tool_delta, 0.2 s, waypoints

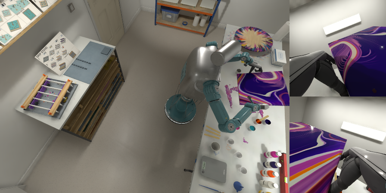R 1018 1184 481, 44 83 33, 90 -39 -22, 63, tips 15 -8 123, 16 97 126, 6 43 74. L 1096 1181 833, 25 84 -49, -90 38 19, 72, tips 15 17 119, 15 -96 126, 6 -43 74. Base. Camera 1430, -2 89 45, 100 3 0

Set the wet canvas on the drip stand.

R509497496518500506501t505500500i504501500m500500500 L507502497483500494499t503500500i504502501m500500500 B500500500
